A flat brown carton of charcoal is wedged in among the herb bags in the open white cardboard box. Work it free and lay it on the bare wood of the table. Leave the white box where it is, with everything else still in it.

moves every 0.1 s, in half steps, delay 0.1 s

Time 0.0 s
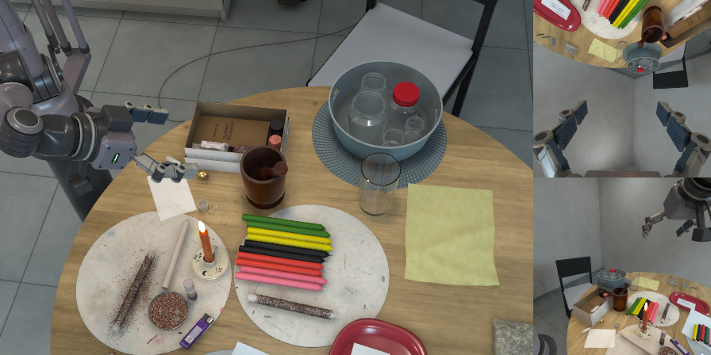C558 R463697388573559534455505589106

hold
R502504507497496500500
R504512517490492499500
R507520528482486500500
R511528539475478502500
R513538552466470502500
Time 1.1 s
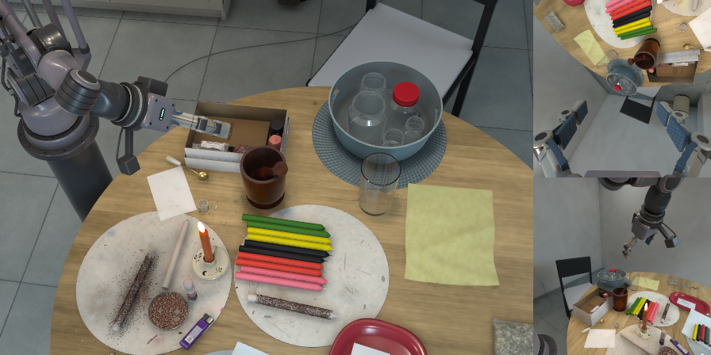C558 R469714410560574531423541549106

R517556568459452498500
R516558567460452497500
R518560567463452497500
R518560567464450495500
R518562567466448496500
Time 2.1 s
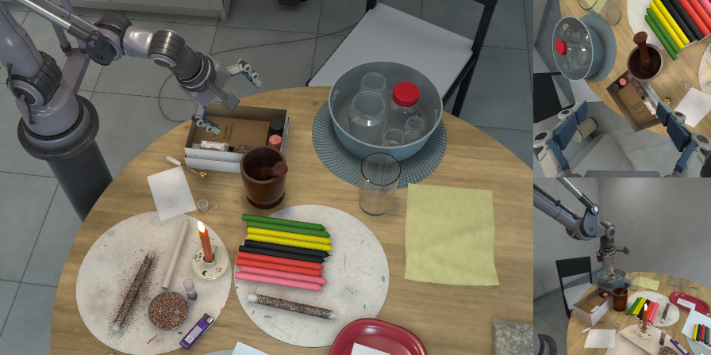C558 R479752450538590520439541432106

R518578564472448505500
R518580561473450506500
R515578556478454507500
R511570547481462510500
R509558538485472511500
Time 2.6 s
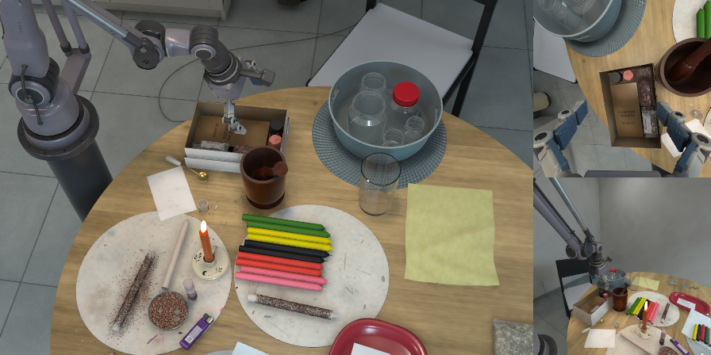C558 R483773465526596512475518405106

R507544528489480509500
R504526517493486505500
R500510506
hold
hold
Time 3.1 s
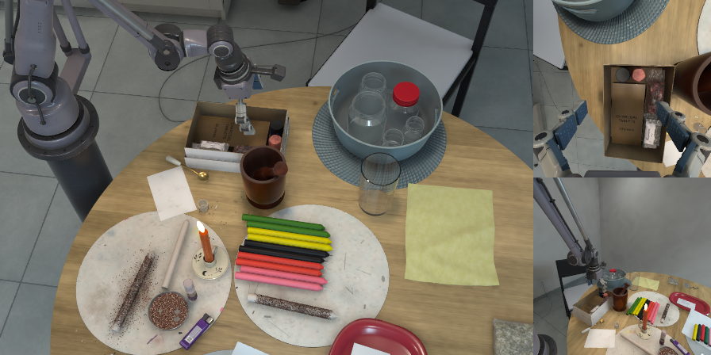C558 R484780469521597509485512402106

R499502501
R493524505500500503500
R488546505502500504500
R492560503
R497564500
R500558500
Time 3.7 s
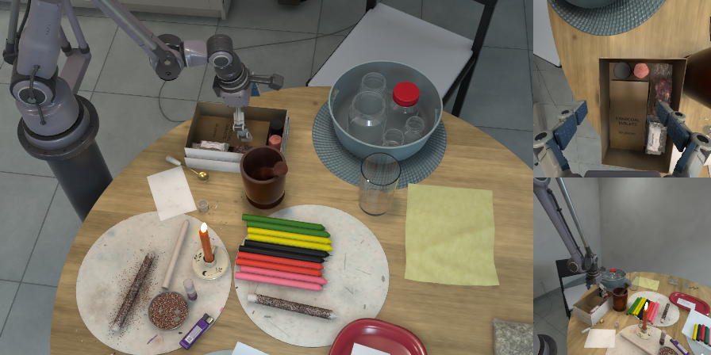C558 R482788470519598509484512402106

R500548500500500500490
R497526500504500501500
R497506500508500499473
R499502499
R500506497
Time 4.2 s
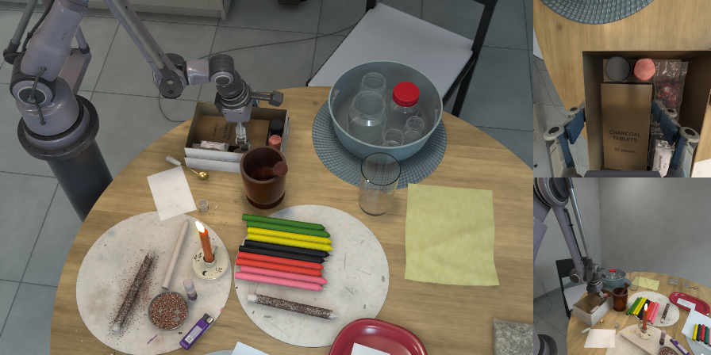C558 R482798470520597513485516402088

R500506497499500501500
R500506497496500502500
R500504497493500502500
R501500499489500501500
R500498500485502502504
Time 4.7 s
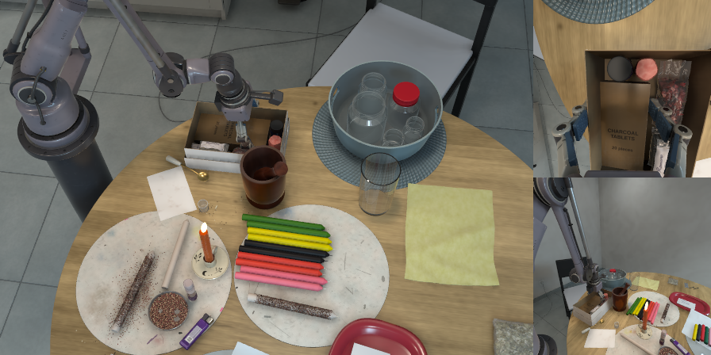C558 R482798470519598509485512402084

R500496500480502504500
R501494501478500504500
R500492503476500503500
R500492503476500503500
R502492504476500503500
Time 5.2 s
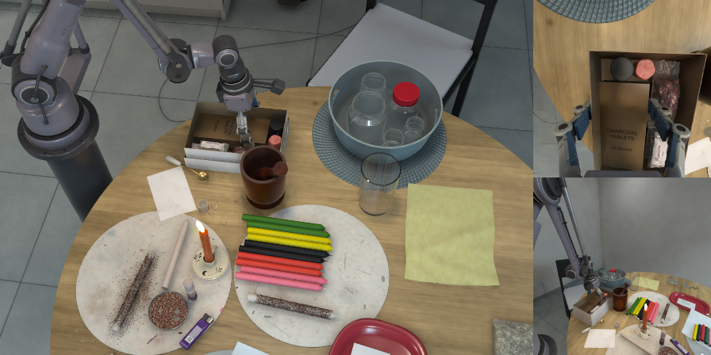C558 R482796471516598492484495401083

R500492506476500503500
R500492506478500504500
R502492507478500504500
R502492507478500504490
R502492507479500503500
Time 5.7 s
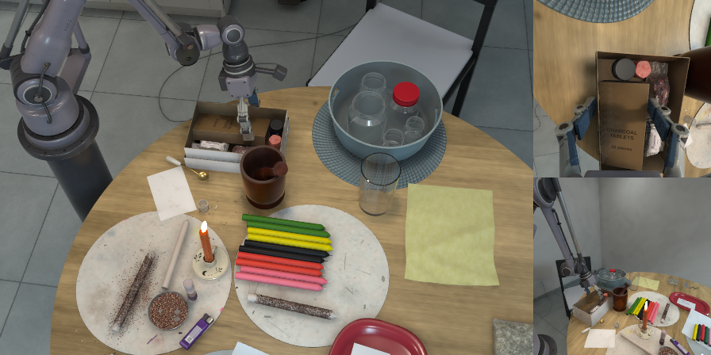C558 R482794472513595471485473405082

R502492507479500503500
R501494508479500503496
R501494508480500504493
R501494508483500504500
R501494508485500502489
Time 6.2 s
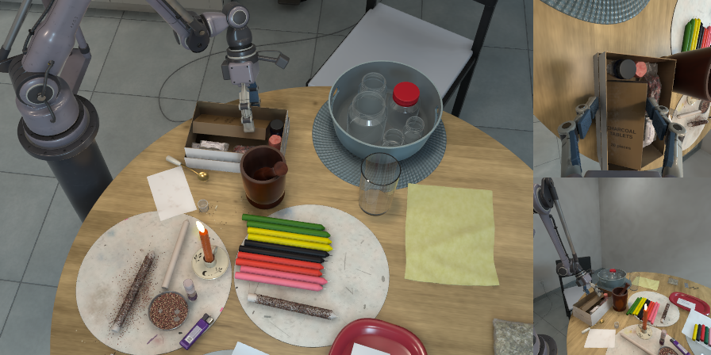C558 R482792474510587452486453413078

R501492508
R502490507497500500483
R500488506
R500488506503500500484
R500492506
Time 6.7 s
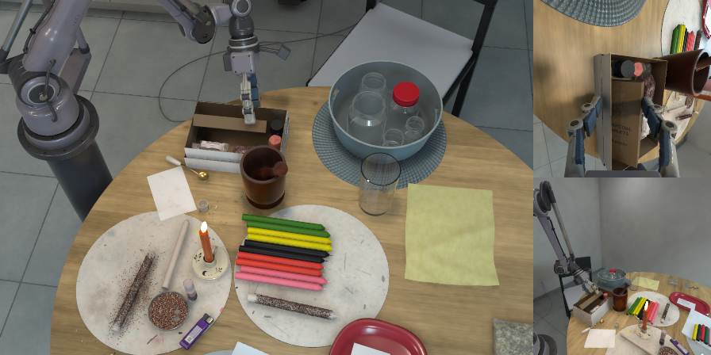C558 R482789476508583445486446417061

R502494504503500500488
R500494506
R500494506501498499488
R500496506
R500496506504500498500
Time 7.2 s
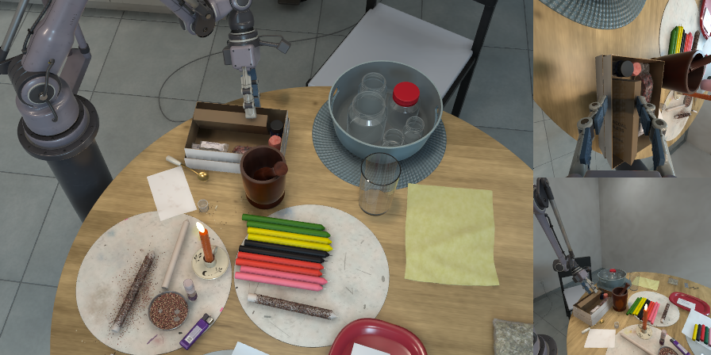C558 R482786478509583445487446417046

R502496513513500498500
R504494517521500497500
R504494517527500497500
R501492514531500495500
R492486503535500494500
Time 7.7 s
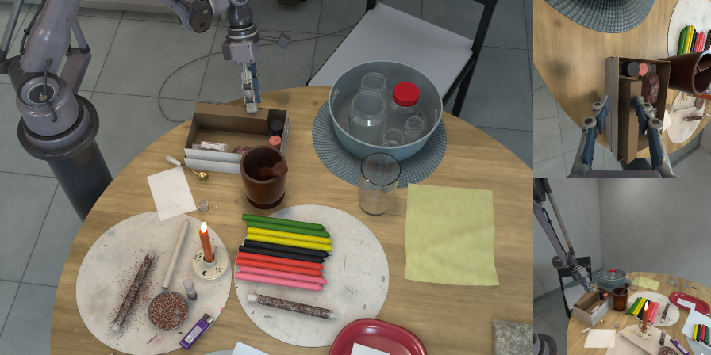C558 R483785481510589456486458411042

R481480491535500494505
R464484484537500495500
R452492482534500495500
R468498488520500496500
R490500496507500498500
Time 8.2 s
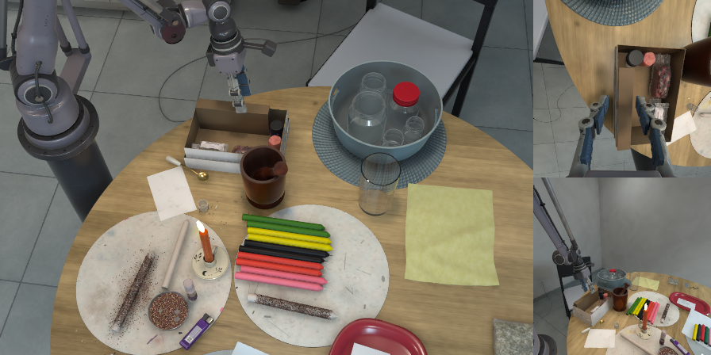C558 R475781479516598489484492402046

hold
hold
R480502501502500489500
R459506504503498476500
R451506504504498471500
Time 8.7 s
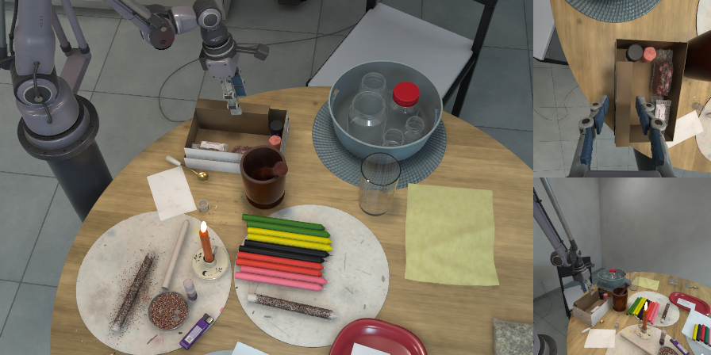C558 R471781479522597492484495401046

R452506506504500474500
R459512504503500484500
R472514502
R486510501
hold
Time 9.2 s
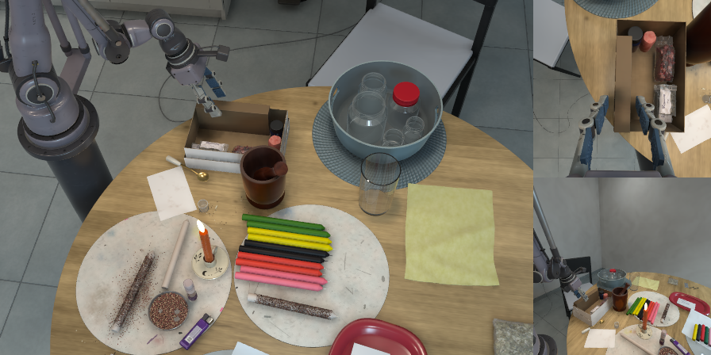C558 R461784480537593494484500401046

hold
R500500500500500500472
hold
hold
hold
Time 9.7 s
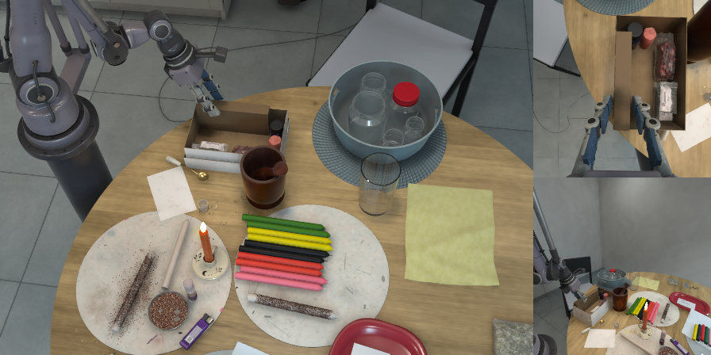C558 R461784480537593494484500401026

hold
hold
R500492500500500500490
R501482499
R500466497
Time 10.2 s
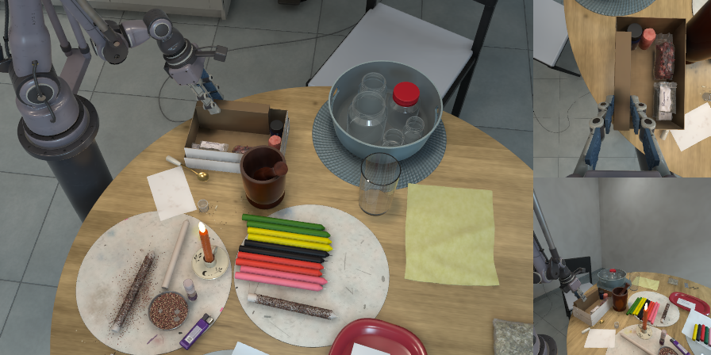C558 R461782480537593494484500401026

R500450497
R498432496
R500422494
R498422493
R498428490
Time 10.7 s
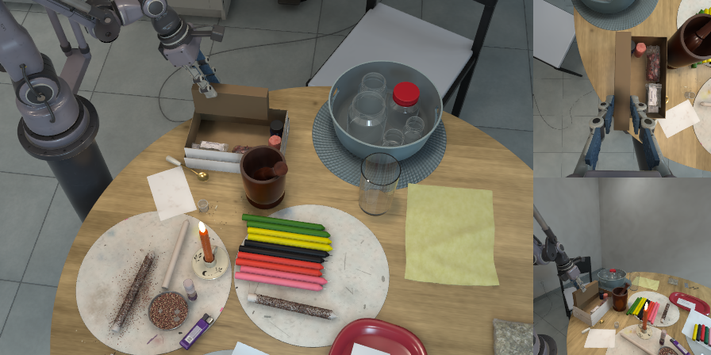C558 R461764479536593494484500401026

R499440489
R499456489
R498476493
hold
hold
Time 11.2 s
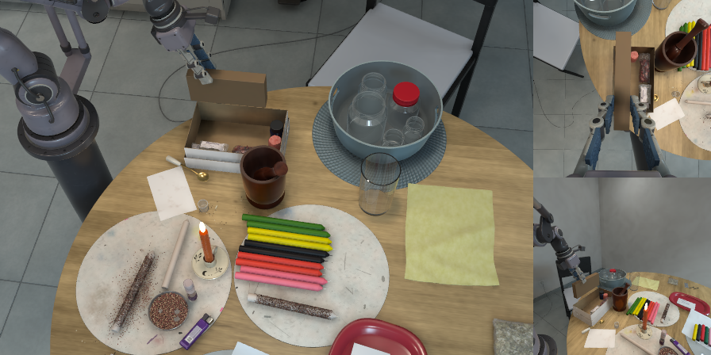C558 R460754476537593494484500401026

hold
hold
R508480491503500500500
R516460479506502500500
R527448463508506499500
R538440451511508499500
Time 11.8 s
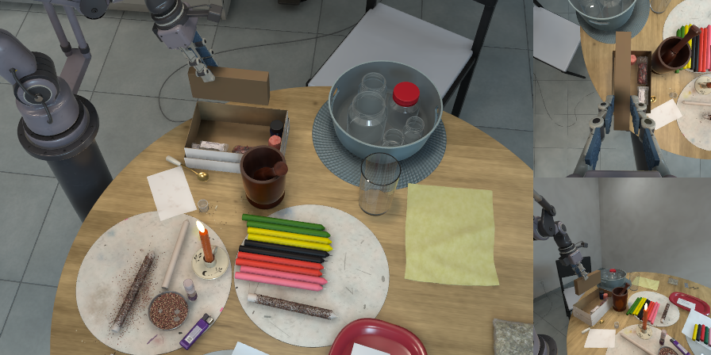C558 R464747472537593497482504402026

R546442439514508499500
R551450430517510499500
R556458424518512497500
R560466423517512496500
R562476421517510496500
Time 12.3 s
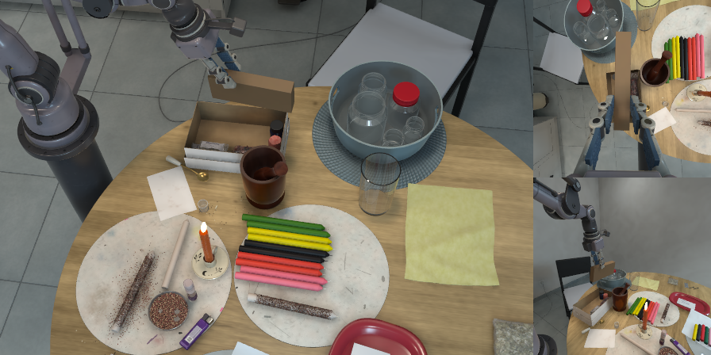C558 R477735455537592509474519405026

R562484421517510496500
R563488420517512493500
R561492418518512492500
R561498418516510490500
R564502418515510489500
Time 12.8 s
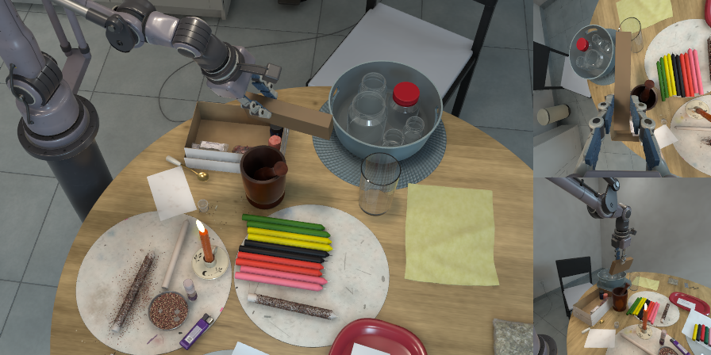C558 R496731431544587522466538414026

R563506420515512489500
R563512420513512488500
R562518421513510488500
R560526420513510488500
R559534421512510489500
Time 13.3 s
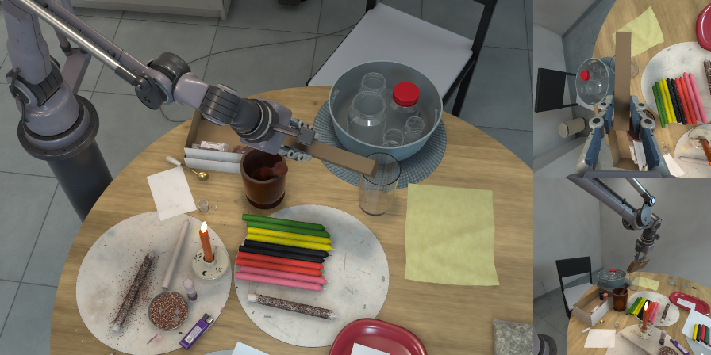C558 R513736408556578528463554424026

R558540426511508491500
R555546429509508492500
R552554432509508492500
R551560433511506494500
R548562436510506495500
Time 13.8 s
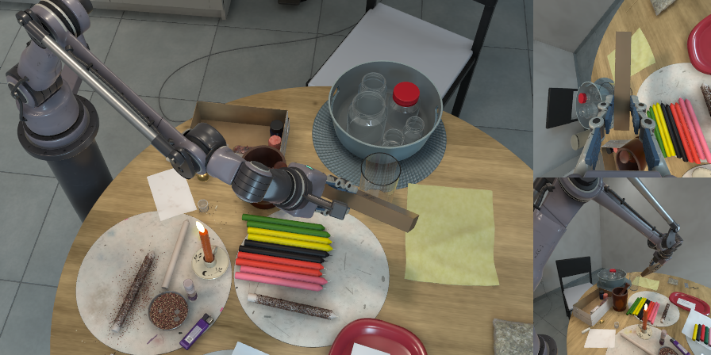C558 R527748391562571532462563432026

R546566439510506495500
R543572442508506497500
R534582455507506495500
R525588469505504497500
R514586481
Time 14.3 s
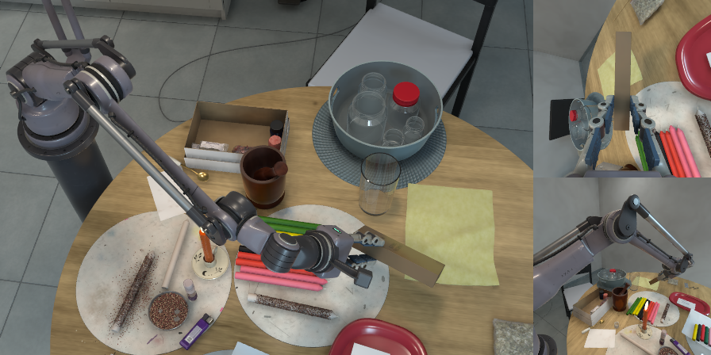C558 R539769376567566534462570440026

R506578490
R501562496
R500546497
R501532499501500499500
R500520500
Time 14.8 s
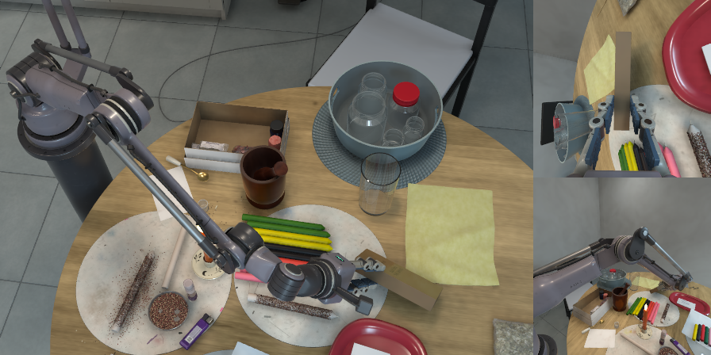C558 R540787374567566535462571440026

R500512500
R500506500
hold
hold
R500502500499500501520
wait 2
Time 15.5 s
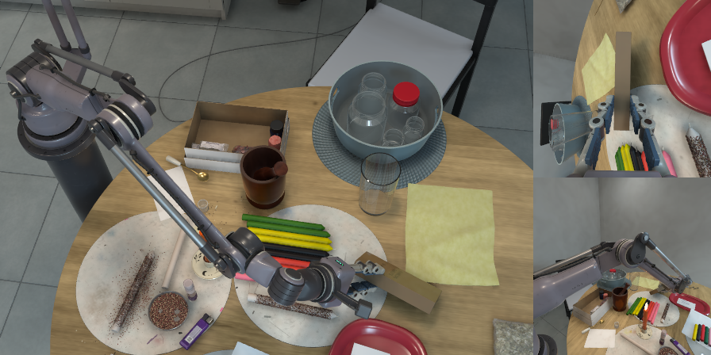C558 R540789374567566535462571441026

hold
hold
hold
hold
hold
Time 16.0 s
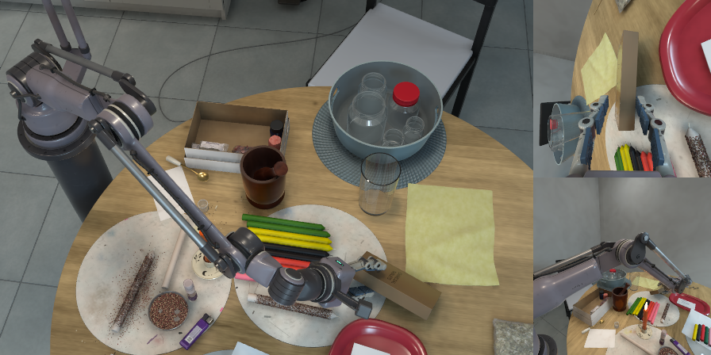C558 R540789373567566535461570440046

R499506499
R495518493
R492526488
R492526488
R491524489
R492522491
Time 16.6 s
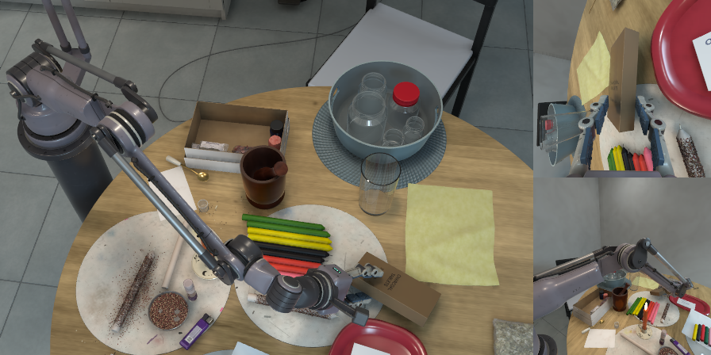C558 R539794372567566535461570440046

R491516492
R490508494
R490500494
R490496496
R489492498
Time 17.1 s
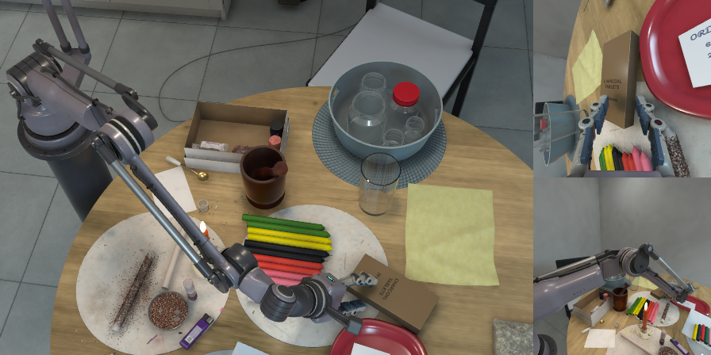C558 R536797369567566535462570440046

R489486501
R488478505493502502500
R485474514481504507500
R482478527474504512500
R480484538470506513500
